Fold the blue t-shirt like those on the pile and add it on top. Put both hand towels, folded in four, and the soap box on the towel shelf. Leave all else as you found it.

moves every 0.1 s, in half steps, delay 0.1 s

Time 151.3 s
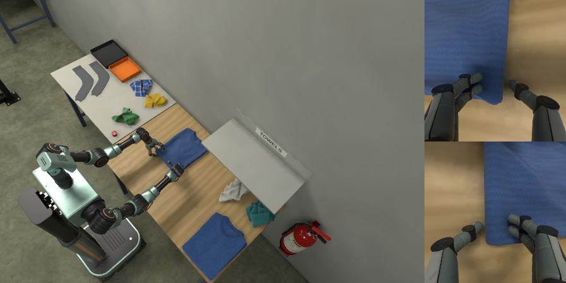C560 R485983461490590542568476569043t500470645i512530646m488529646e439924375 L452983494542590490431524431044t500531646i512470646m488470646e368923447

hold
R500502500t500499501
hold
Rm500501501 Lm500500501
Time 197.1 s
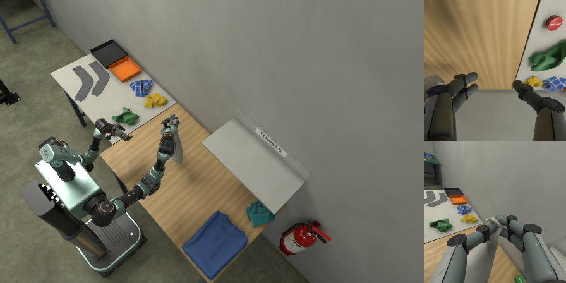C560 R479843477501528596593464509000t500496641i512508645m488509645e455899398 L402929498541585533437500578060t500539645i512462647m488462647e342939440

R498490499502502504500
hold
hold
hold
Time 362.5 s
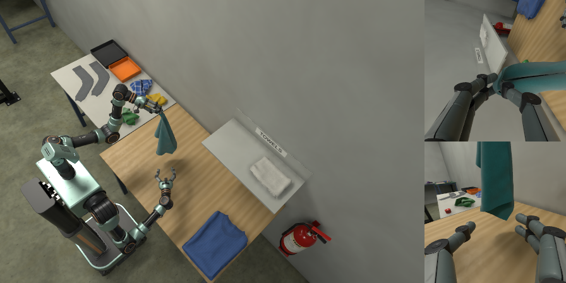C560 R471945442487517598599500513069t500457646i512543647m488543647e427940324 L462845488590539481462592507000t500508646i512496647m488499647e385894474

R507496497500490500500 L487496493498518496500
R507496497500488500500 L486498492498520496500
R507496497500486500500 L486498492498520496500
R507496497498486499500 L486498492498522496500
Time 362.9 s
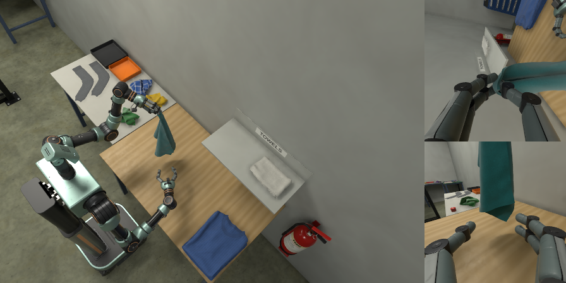C560 R473945441479517596598500521069t500457646i512543647m488543647e432939326 L460845487588536469465593511000t500508646i512496647m488499647e382894478

R507496497500486500500 L484496491498522496500
R508494499500486500500 L485496489496524495500
R508496499500486500500 L485498489497524493500
R508496499500486500500 L484498491497524493500
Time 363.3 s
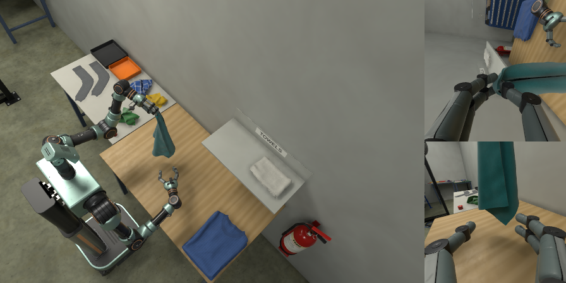C560 R475944441468517593594500533069t500457646i512543647m488543647e438937330 L457845484582532452471595514000t500508646i512496647m488499647e379893482

R507494497500486500500 L484496491498522496500
R508494496498486499500 L485496489498522496500
R507496497500486500500 L487496491498522496500
R507496497500488500500 L487498491498520496500
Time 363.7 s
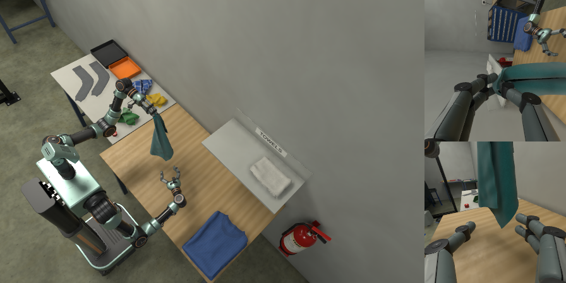C560 R477944441460518590591500541069t500457646i512543647m488543647e442936333 L455844482575529441476596517000t500508646i512497647m488499647e378892484

R506496499500490500500 L489498492498518496500
R506494499500490500500 L487498493498516496500
R504494498500490500500 L487496493498516496500
R504496498500490500500 L490498493498514496500
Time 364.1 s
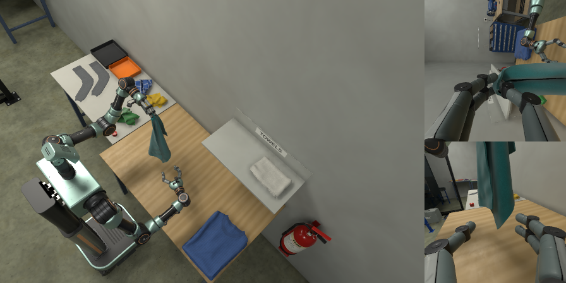C560 R478943440452517586587500548069t500457646i512543647m488543647e446935337 L453844481567526431481597518000t500508646i512497647m488499647e377890485

R504498498500492500500 L490498493500512497500
R503496500500494500500 L492498494498512499500
R500496500498496499500
hold
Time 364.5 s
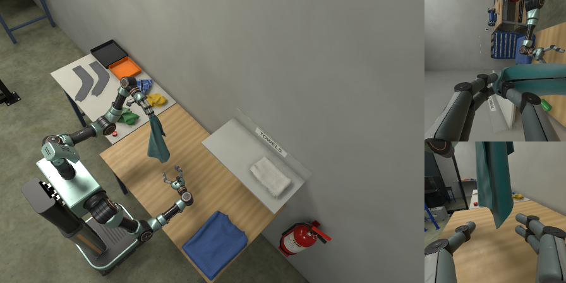C560 R479943440447517583584501554069t500457646i512543647m488543647e449934341 L451844479561524424485597519000t500508646i512497647m488499647e378889485

hold
R497498498
hold
hold
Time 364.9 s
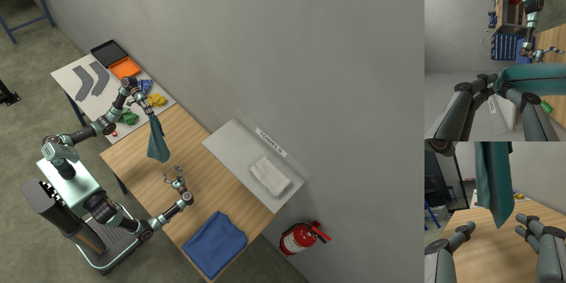C560 R479943440446518582584501554069t500457646i512543647m488543647e449934341 L451844479560524423485597518000t500508646i512497647m488499647e378888485

R497498500 L496498499
hold
hold
hold
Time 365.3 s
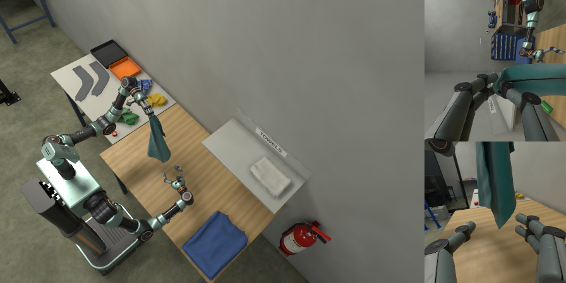C560 R479943440446518583584501554069t500457646i512543647m488543647e449934341 L451844479560524423485597518000t500508646i512497647m488499647e378888485

hold
hold
hold
hold
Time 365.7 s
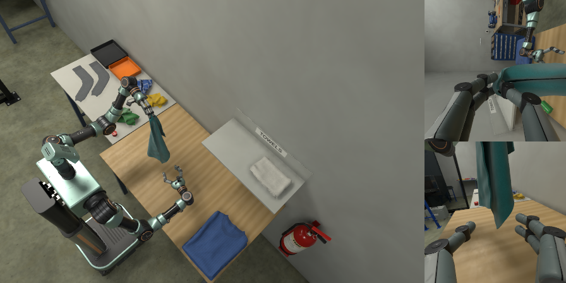C560 R479943440446518583584501554069t500457646i512543647m488543647e449934341 L451844479560524424485597518000t500508646i512497647m488499647e378888485

hold
hold
hold
hold
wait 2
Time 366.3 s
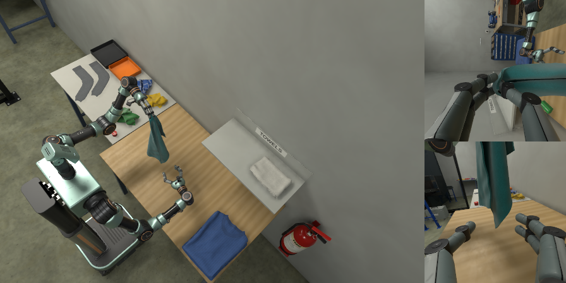C560 R479943440446518583584501554069t500457646i512543647m488543647e449934341 L451844479560524424485597518000t500508646i512497647m488499647e378888485

hold
hold
hold
hold
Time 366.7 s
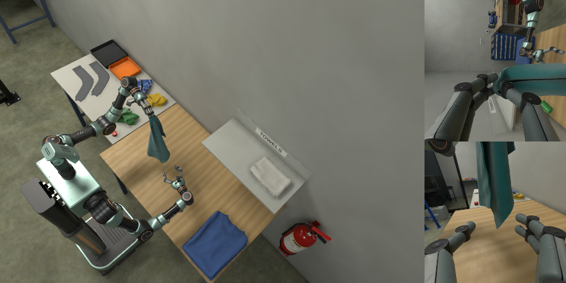C560 R479943440446518583584501554069t500457646i512543647m488543647e449934341 L451844479560524424485597518000t500508646i512497647m488499647e378888485

hold
hold
hold
hold
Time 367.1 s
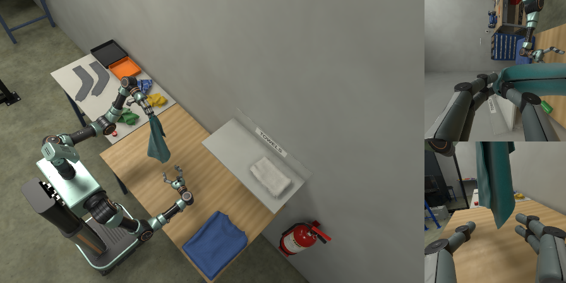C560 R479943440446518583584501554069t500457646i512543647m488543647e449934341 L451844479560524424485597518000t500508646i512497647m488499647e378888485

hold
hold
hold
hold
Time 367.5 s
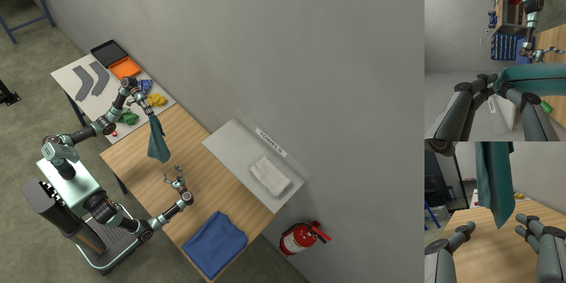C560 R479943440446518583584501554069t500457646i512543647m488543647e449934341 L451844479560524424485597518000t500508646i512497647m488499647e378888485

hold
hold
hold
hold
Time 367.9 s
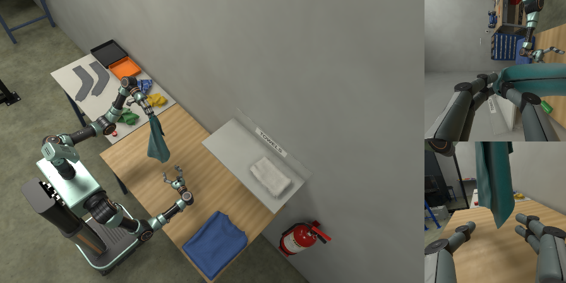C560 R479943440446518583584501554069t500457646i512543647m488543647e449934341 L451844479560524424485597518000t500508646i512497647m488499647e378888485

hold
hold
hold
hold
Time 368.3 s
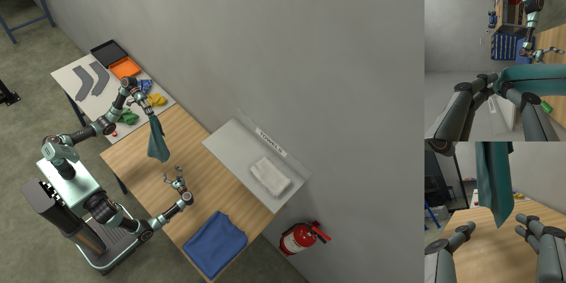C560 R479943440446518583584501554069t500457646i512543647m488543647e449934341 L451844479560524424485597518000t500508646i512497647m488499647e378888485

hold
hold
hold
hold
